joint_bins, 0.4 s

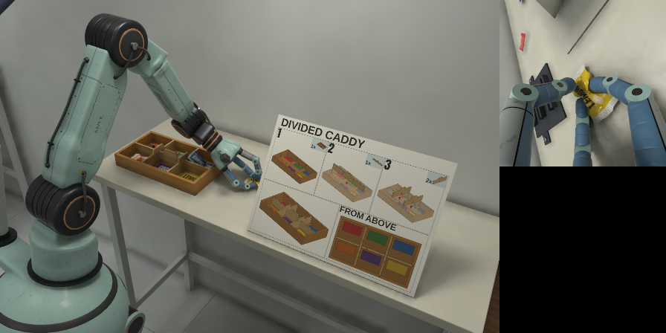R joints 0 17 122 -84 49 -38, 441 -183 870, 26 -74 -62, -20 58 -79, 21, tips 0 -18 145, 17 9 145, -16 9 145. Torso joints 150. Base. Camera -459 -827 1647, 67 50 -55, 60 -80 1

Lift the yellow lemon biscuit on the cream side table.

127 129 129 127 129 131 27 128 128 128 128 128 128 128 128 128 128 128 128 128
